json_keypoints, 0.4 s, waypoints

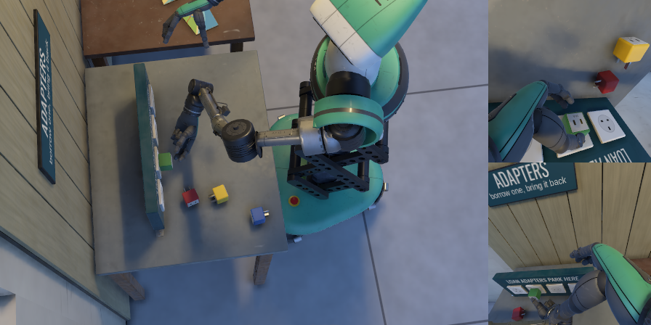R 490 -29 412, 3 74 -67, 100 -1 3, 96, tips 15 -12 123, 21 106 124, 4 106 125, -13 107 122, -28 104 102. L 506 204 101, 36 93 0, 2 -1 100, 55, tips 17 -12 124, 24 -82 125, 6 -82 125, -10 -42 57, -22 -41 52. Base. Camera 251 910 2073, 2 -33 -94, -99 -10 2
{"right": {"points": [486.5, -117.9, 492.5, 431.8, -28.2, 410.5, 547.7, -29.7, 413.6], "thumb": [14.9, -12.0, 123.1], "index": [21.1, 105.6, 124.2], "middle": [3.9, 106.3, 125.3], "ring": [-12.5, 106.7, 121.6], "little": [-28.1, 104.4, 102.2]}, "left": {"points": [462.4, 92.0, 101.4, 506.6, 203.6, 138.7, 505.3, 204.1, 63.8], "thumb": [16.5, -11.9, 124.1], "index": [23.7, -82.2, 125.4], "middle": [6.3, -81.5, 125.3], "ring": [-10.4, -41.6, 57.4], "little": [-22.3, -40.9, 51.7]}, "base": [0.0, 0.0, 0.000]}

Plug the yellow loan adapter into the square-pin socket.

{"right": {"points": [486.2, -118.0, 492.7, 431.5, -28.2, 410.6, 547.5, -29.8, 413.7]}, "left": {"points": [384.9, 90.8, 140.3, 418.9, 214.8, 149.6, 430.8, 182.6, 62.4], "thumb": [15.5, -3.0, 124.1], "index": [23.6, -91.5, 125.9], "middle": [6.3, -91.2, 125.8], "ring": [-10.4, -40.6, 64.4], "little": [-20.7, -38.6, 57.8]}, "base": [0.2, 0.0, 0.000]}
